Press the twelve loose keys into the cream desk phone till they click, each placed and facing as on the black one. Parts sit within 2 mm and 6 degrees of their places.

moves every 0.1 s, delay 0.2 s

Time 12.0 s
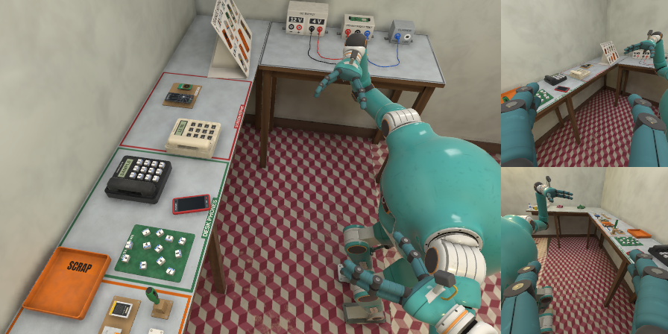C550 R572656450467527410406488531126t500425646i512574647m488574647e621705524 L562646316446517582584513553126t500575645i512426647m488426647e603708252

hold
R500498500e496500499 L500498500
R501492500e489499497 L501492500e494494502
R501485500e484494495 L501485500e491487503
R501479500e484487495 L501479500500500501500e492481503
R500474500500500501500e484481496 L501474500e493476502
R500473500e486479497 L501473500e494474501
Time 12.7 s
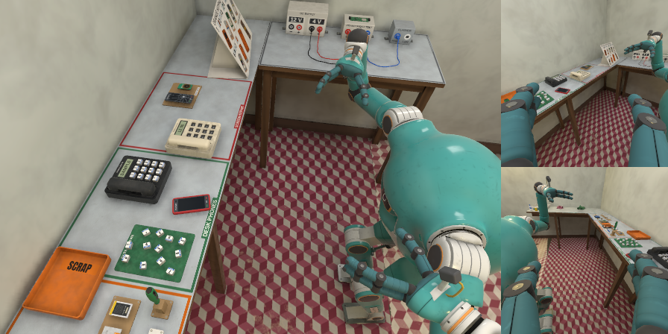C550 R573651450467527410406488531126t500425646i512574647m488574647e617704523 L562641316446517582584514553126t500575645i512426647m488426647e601705253

R500477500e490480497 L500476500e497477501
R501480500e493482497 L500479500e498480502
R501480500e494483496 L501480500e498481502
R500478500e493481496 L501479500e498480502
R500480500e494482496 L500480500e499481503
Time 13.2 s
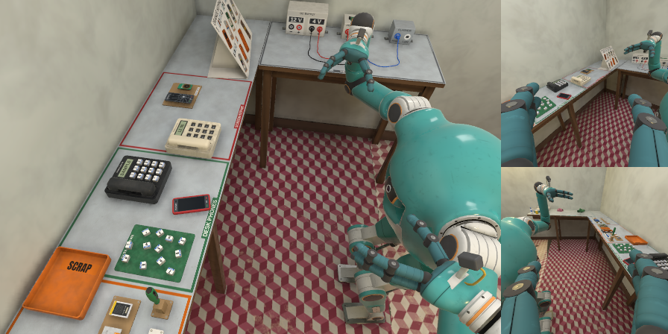C550 R573637450467527410406487531126t500425646i512574647m488574647e610693521 L563627316446516582584514553126t500575645i512426647m488426647e599692253

R500479500e495482495 L500479500e499480503
R500479500e495482494 L500479500e500480503
R499481500e495483493 L499481500e500481504
R498487500500500499500e497489491 L498487500e501487506
R498495500e496496492 L497494500e501494505
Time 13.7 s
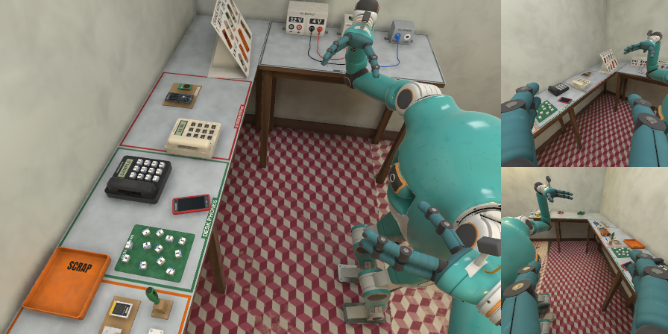C550 R573625450467527410406487531126t500425646i512574647m488574647e607683518 L563615316446516582584514552126t500575645i512426647m488426647e598680255

R498500500e496501495 L498500500500500499500e500499502
hold
hold
hold
hold
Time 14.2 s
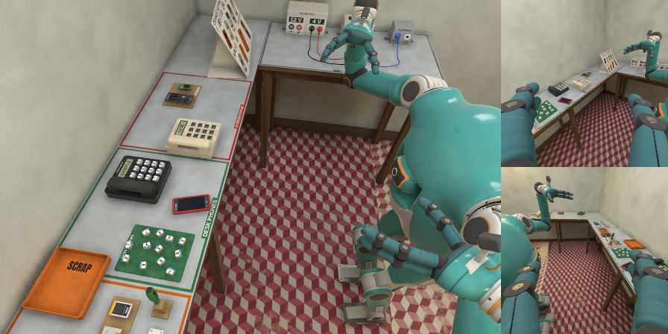C550 R572624450467527410406488531126t500425646i512574647m488574647e605681515 L562614316446517582584513552126t500575645i512426647m488426647e598677257

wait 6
B501501500
B504504498
R500500500 B509508496
B513512494
R498500498500500499500 B518515493
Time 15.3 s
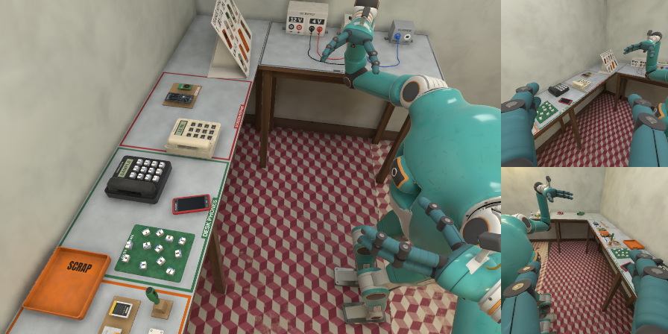C550 R572623450467527410406488531126t500425646i512574647m488574647e604680515 L561613316446517583584513552126t500575645i512426647m488426647e597677256

B522519491
R499500500 B526523489
B529526488
B533528486
B535530485
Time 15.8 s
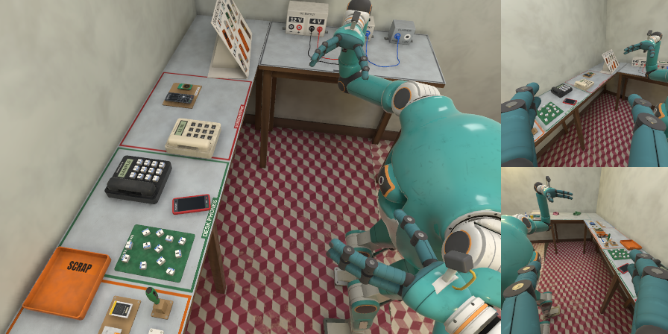C550 R562623443464527411407488534126t500425646i512574647m488574647e598680508 L547613309449517584586513549126t500575645i512426647m488426647e583677249

B538533484
B539535484
B541536483
B542536482
B543537482
